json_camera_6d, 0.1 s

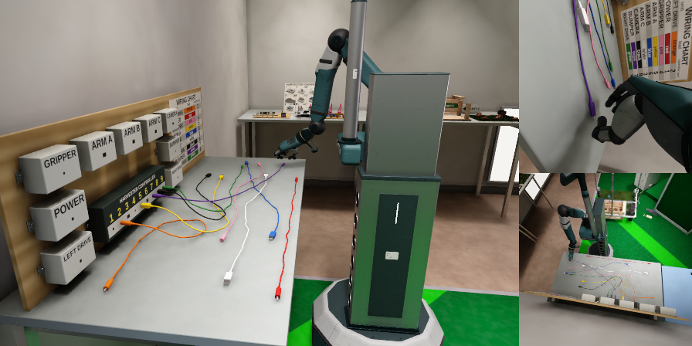R 122 -66 1692, -9 63 77, -100 -3 -9, 13, tips 17 27 106, 17 66 107, 6 43 73. Base. Camera 491, -1 -95 -31
{"arm": {"position": [0.122, -0.066, 1.692], "rotation": [0.031, 0.773, -0.633, -0.996, -0.033, -0.088], "gripper": 0.013, "thumb": [0.017, 0.027, 0.106], "index": [0.017, 0.066, 0.107], "middle": [0.006, 0.043, 0.073]}, "base": [0.000, 0.000, 0.000]}

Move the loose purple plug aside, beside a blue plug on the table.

{"arm": {"position": [0.122, -0.060, 1.693], "rotation": [0.029, 0.774, -0.632, -0.996, -0.032, -0.086], "gripper": 0.015, "thumb": [0.017, 0.026, 0.107], "index": [0.017, 0.068, 0.107], "middle": [0.006, 0.043, 0.074]}, "base": [0.000, 0.000, 0.000]}
